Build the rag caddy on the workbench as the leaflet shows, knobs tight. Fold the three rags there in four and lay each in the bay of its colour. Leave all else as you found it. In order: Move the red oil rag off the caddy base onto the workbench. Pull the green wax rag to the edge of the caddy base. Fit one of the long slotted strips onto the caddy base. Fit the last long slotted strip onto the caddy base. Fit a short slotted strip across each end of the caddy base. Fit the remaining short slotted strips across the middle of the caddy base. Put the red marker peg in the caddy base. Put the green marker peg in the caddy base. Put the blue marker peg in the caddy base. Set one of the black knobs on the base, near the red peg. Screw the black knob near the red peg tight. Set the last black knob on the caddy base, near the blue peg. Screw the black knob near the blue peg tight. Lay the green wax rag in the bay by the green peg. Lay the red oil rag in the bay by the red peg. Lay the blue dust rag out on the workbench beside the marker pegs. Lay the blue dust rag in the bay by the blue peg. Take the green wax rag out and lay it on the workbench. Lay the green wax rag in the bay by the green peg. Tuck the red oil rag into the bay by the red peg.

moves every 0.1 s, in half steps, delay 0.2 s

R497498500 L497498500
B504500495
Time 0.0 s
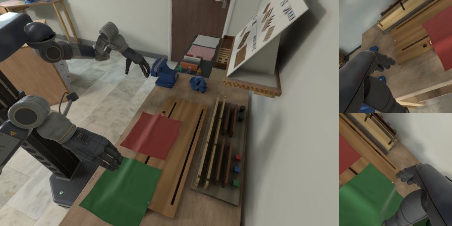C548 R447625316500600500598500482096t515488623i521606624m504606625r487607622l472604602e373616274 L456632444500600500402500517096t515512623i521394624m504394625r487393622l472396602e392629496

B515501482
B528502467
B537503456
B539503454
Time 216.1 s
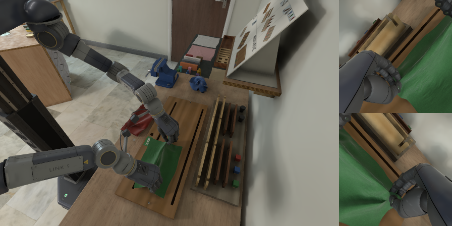C548 R483657311499600500600501491000t516546621i521561625m504560624r487558622l472560609e394578271 L498657356499600501418499557000t516453621i521439625m504441624r487443622l472441609e434623434

R483456504499504501500 L488456505500494500500e511480499
R485458502 L488458505
R487466502500504500500 L492466503500498500500
R490478502 L493478502501498501500
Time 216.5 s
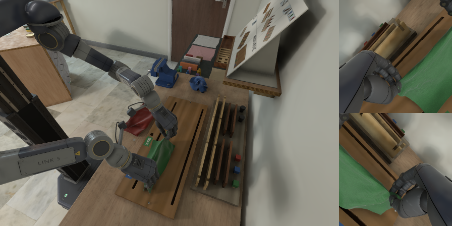C548 R480647311499600499599501488000t516546621i521561625m504560624r487557622l472559609e393572269 L496648356499600501416499554000t516453621i521439625m504441624r487444622l472442609e436620435

R494488500 L496488502
hold
R499500499
hold
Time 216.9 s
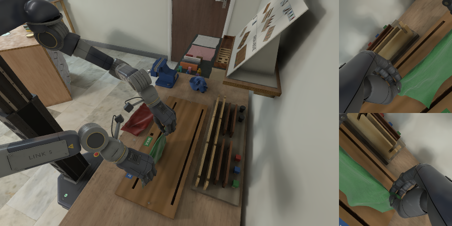C548 R479643312499600500599501486000t516546621i521561625m504560624r487557622l472559609e392571269 L495644356499600501415498553000t516453620i521439625m504441624r487444622l472442609e437619434

hold
hold
L499500501
hold
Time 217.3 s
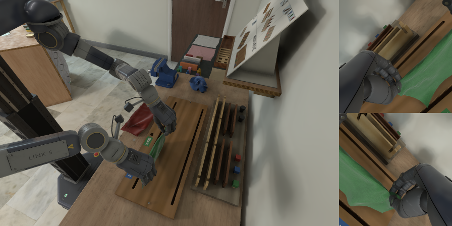C548 R479643312499600500599501486000t516546621i521561625m504560624r487557622l472559609e392571269 L495644356499600501415498553000t516453620i521439625m504441624r487444622l472442609e437619434

hold
hold
R482498500 L483498501
R466496499 L467496500499500499500
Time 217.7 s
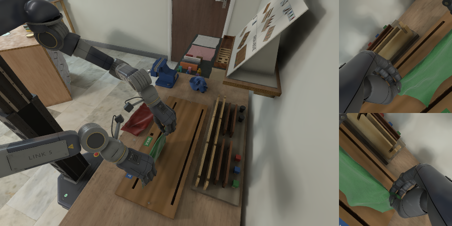C548 R479643311499600500599501486000t516546621i521561625m504560624r487557622l472559609e392571269 L495644356499600501415498553000t516453620i521439625m504441624r487444622l472442609e437619434

R450494499501498499500 L449492500499502499500
R438492501e464490474 L438492501
R432490501500498500500e463484475 L433492500500502500500
R432492501499498499500e462488477 L433492500499502499500
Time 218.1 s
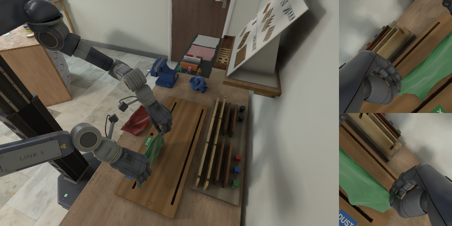C548 R471642311499600500599501487000t516546621i521561625m504560624r487557622l472559609e386569264 L487642356499600500416499554000t516453620i521439625m504441624r487444622l472442609e433622436

R434496502500498500500e460494478 L432494504499504499500
R434498508500498500500e465496482 L435496509
R437500514500498500500e471498485 L436500512e477514511
R436504518e475504489 L436502518
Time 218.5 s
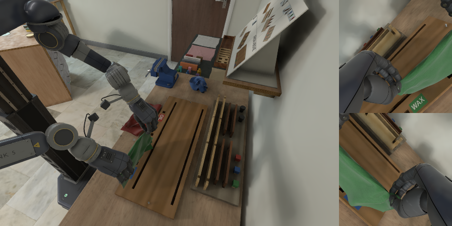C548 R457641312500600500599500488000t516546621i521561625m504560624r487557622l472559609e377567259 L473641356501600499417501555000t516453620i521439625m504441624r487444622l472442609e429628438

R436506521e480506490 L438506522e465522512
R436506524e483508493 L438508522e460522512
R439506523e484508491 L439506523
R438508525e487514494 L438508525
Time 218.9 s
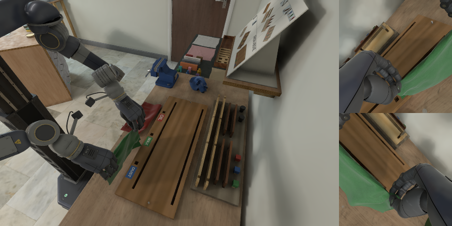C548 R443642316500600500599500489000t516546621i521561625m504560624r487557622l472559609e372568256 L459642360501600499417501555000t516453620i521439625m504441624r487444622l472442609e421633441

R439506523e488514495 L439506523
R438508522e490514496 L439508523
R438508522e493514496 L438508525
R439510523 L438510525
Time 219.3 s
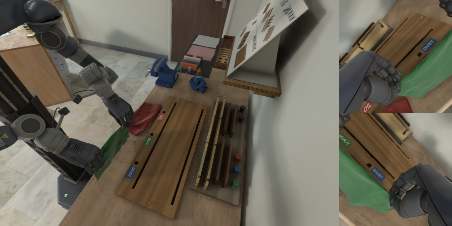C548 R430643321500600500599500489000t516546621i521561625m504560624r487557622l472559609e368571255 L446643365501600499417501555000t516453620i521439625m504441624r487444622l472442609e410638443

R442518523 L443518522
R449530519 L451528518e448500534
R468546512 L468544512
R486556506 L485556508
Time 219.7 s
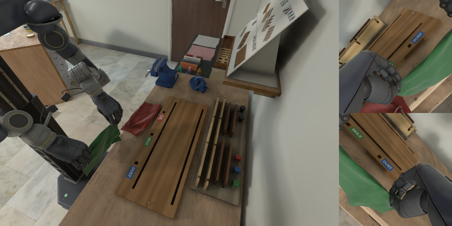C548 R417647325500600500599500489000t516546621i521561624m504560624r487557622l472559609e367578255 L433647369501600499417501555000t516453620i521439625m504441624r487444622l472442609e397642448

R496548502e500528503 L496552504
R499532501 L499536501
R499516501 L497518503
R497504500 L496504502
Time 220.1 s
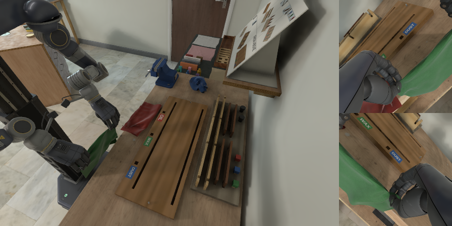C548 R414657326500600500599500489000t516546621i521561624m504560624r487557622l472559609e367585256 L430657371500600500417501556000t516453620i521439625m504441624r487444622l472442609e397637457

hold
hold
hold
hold
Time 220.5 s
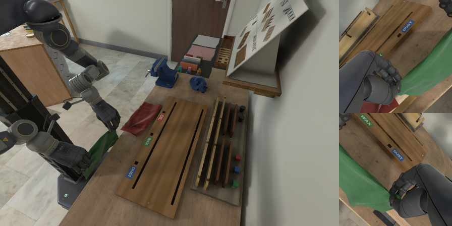C548 R414658326500600500599500489000t516546621i521561624m504560624r487557622l472559609e367586256 L430658371500600500417500556000t516453620i521439625m504441624r487444622l472442609e397637458

R499500501
R500500500 L499500501
hold
hold
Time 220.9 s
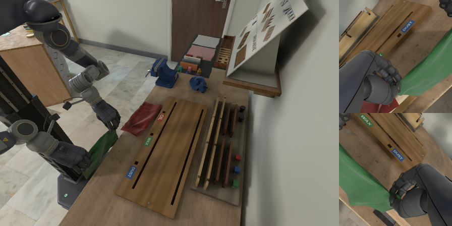C548 R414659326500600500599500489000t516546621i521561624m504560624r487557622l472559609e367586256 L430659371500600500417500556000t516453620i521439625m504441624r487444622l472442609e397637458

hold
hold
R506500500 L506500500
R514502496 L514502496
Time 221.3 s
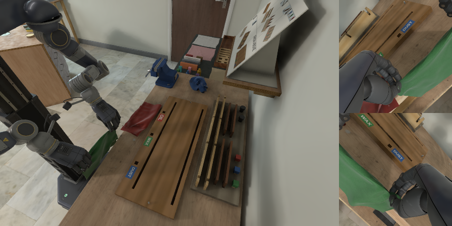C548 R414659326500600500599500489000t516546621i521561624m504560624r487557622l472559609e367586256 L430659371500600500417500556000t516453620i521439625m504441624r487444622l472442609e397637458

R521502492500502500500 L521502492500498500500
R525502490 L526502491
R528504490500502500500 L529504491500498500500
R529504488e510492504 L528504490
